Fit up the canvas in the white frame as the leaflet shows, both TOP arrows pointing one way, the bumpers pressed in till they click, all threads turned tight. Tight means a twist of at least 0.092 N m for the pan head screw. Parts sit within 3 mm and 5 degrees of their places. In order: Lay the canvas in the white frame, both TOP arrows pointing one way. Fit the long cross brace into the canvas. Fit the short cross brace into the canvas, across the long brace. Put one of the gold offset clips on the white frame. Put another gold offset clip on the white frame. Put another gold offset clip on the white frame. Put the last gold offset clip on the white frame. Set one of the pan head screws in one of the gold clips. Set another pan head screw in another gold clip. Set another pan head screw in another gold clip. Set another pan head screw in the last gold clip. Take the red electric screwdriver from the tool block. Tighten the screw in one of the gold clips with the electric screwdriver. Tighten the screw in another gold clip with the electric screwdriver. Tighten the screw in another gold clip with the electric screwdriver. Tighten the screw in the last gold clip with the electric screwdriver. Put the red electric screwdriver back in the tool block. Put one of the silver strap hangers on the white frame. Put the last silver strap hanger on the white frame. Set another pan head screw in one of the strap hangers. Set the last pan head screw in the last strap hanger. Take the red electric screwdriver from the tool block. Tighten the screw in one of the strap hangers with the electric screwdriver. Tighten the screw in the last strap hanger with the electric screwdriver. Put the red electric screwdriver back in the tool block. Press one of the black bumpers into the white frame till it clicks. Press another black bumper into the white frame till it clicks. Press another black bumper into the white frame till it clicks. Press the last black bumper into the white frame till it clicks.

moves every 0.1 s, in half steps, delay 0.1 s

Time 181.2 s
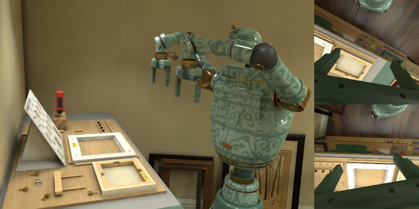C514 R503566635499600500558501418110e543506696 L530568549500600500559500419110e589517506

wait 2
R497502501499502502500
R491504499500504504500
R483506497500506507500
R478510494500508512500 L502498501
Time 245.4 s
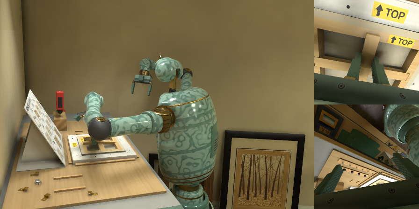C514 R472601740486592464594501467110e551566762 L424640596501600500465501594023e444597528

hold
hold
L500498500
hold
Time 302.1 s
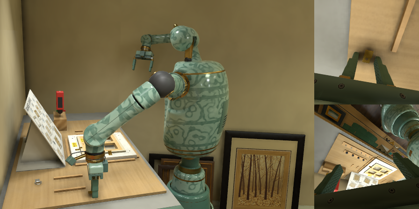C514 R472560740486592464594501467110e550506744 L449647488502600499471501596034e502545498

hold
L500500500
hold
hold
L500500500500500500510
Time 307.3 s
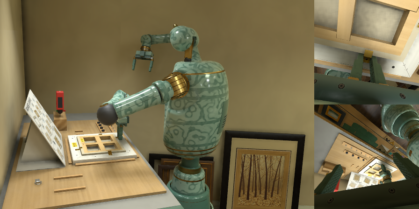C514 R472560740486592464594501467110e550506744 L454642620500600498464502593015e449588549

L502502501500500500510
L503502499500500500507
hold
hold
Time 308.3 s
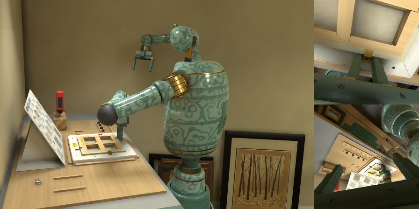C514 R472560740486592464594501467110e550506744 L454642620500600499464501593022e449588549

L494476526500504500503
L489484538500526500500
L488492544500550500500
L487496550500568500500
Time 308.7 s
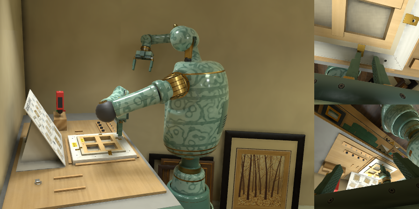C514 R472560740486592464594501467110e550506744 L452637626500600498476502597025e445584556

L485496556501576498500
L483498564503580499500
L480498569502582501500
L481498572502582501500
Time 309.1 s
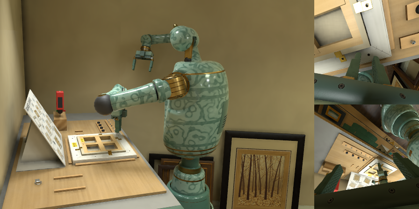C514 R472560740486592464594501467110e550506744 L449637639501600499531501595025e442579569

L481498572502580501500
L482498566502580501500
L484500555500578500500
L486500547500566500500
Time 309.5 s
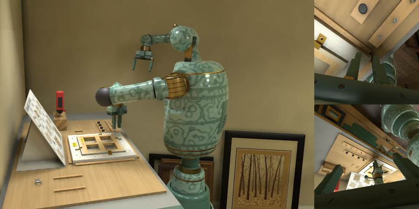C514 R472560740486592464594501467110e550506744 L445637653501600498579501561025e441573584

L489502542503550499500
L490508536503528499500
L493514528
L498510515
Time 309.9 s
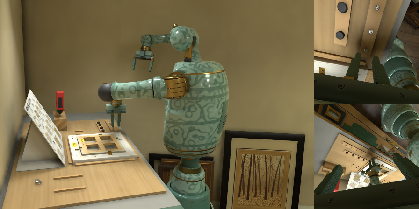C514 R472560740486592464594501467110e550506744 L442638662501600498594500534025e442573592

L500502504
hold
hold
L499510495
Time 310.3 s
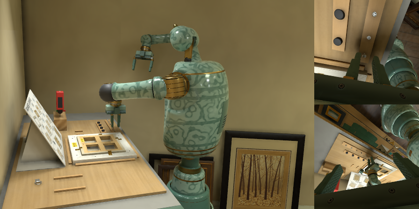C514 R472560740486592464594501467110e550506744 L442639663501600498594500534025e443573592

L497522489501500503500
L499526490
L499522495
L499512497
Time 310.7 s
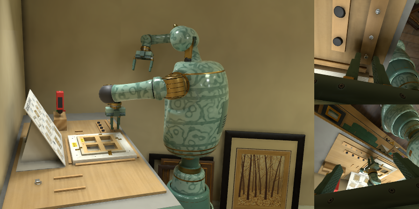C514 R472560740486592464594501467110e550506744 L441643662500600499594500534025e443575591

L500504500
hold
hold
L501498498500500500475
hold
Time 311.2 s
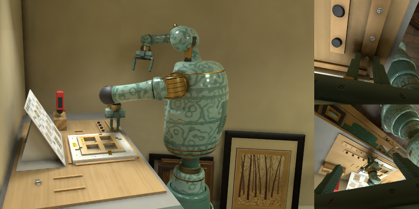C514 R472560740486592464594501467110e550506744 L441644661500600499594501534025e443576591

hold
hold
L502498501
L502486501
L499474497e498492496
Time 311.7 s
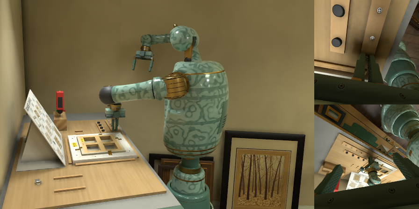C514 R472560740486592464594501467110e550506744 L441644661500600499594501534008e443576591

L492468486
L483470469
L463470436
L447470406499500502500
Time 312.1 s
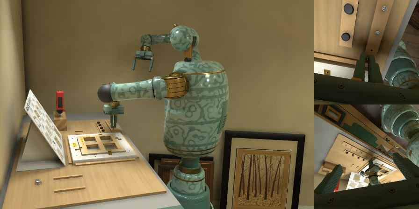C514 R472560740486592464594501467110e550506744 L437637655500600499594501534008e441572584

L441472395
L448480404497500501500
L464494432497500501500
L476506458
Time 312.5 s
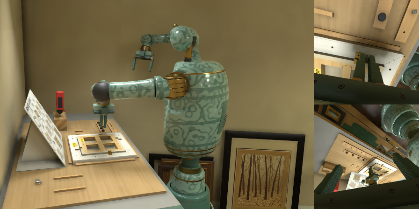C514 R472560740486592464594501467110e550506744 L427633637499600499594502534008e440568569

L491508481
hold
hold
hold
L500510500501500498500
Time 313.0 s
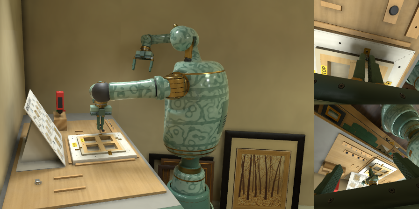C514 R472560740486592464594501467110e550506744 L425634633499600498594502534008e440568564

L499520497502500497500
L499522497502500497500
L499518497502500497500
L500514500
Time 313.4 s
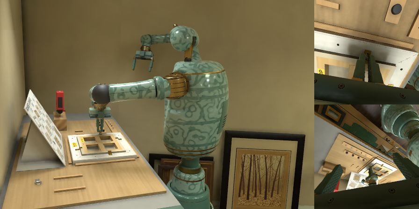C514 R472560740486592464594501467110e550506744 L425638633501600499594499534008e440570564

L502510501
hold
L501510498
hold
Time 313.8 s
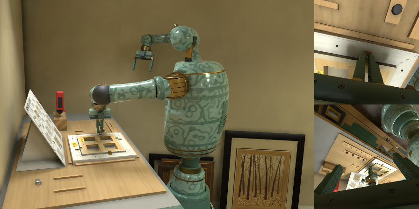C514 R472560740486592464594501467110e550506744 L425639633501600499594499534008e440571564

hold
L502504497
L502498497
hold
hold
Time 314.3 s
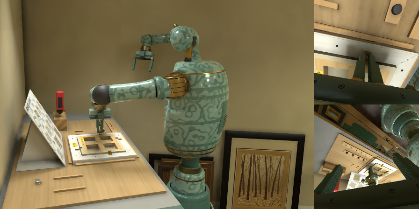C514 R472560740486592464594501467110e550506744 L425639633501600499594499534008e440571564

L503504499
L503508499
hold
L501508498
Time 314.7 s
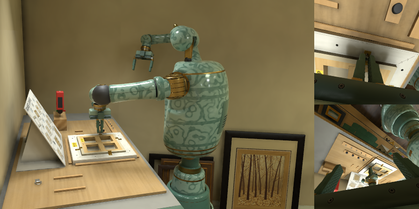C514 R472560740486592464594501467110e550506744 L425639633501600499594499534008e441571564

hold
hold
L502504501
L501500503
L501498503
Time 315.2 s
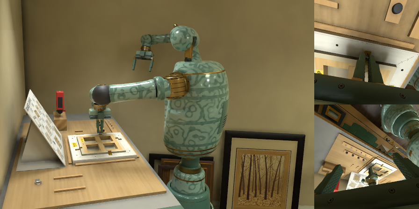C514 R472560740486592464594501467110e550506744 L425639633501600499594499534008e440570564

L501496503
L502500501
L500506500
hold
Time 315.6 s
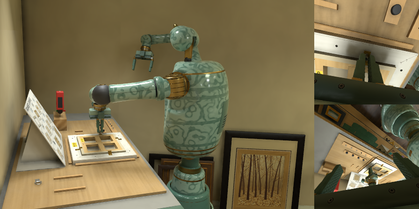C514 R472560740486592464594501467110e550506744 L425639633501600499594499534008e440570564

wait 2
L500502500
L500500500
L497496501
hold
L500500500
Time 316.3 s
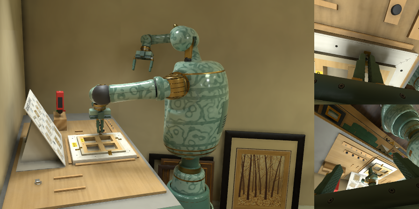C514 R472560740486592464594501467110e550506744 L425638633501600499594499534008e440570565

L503506499
L500506500
L500506500
hold
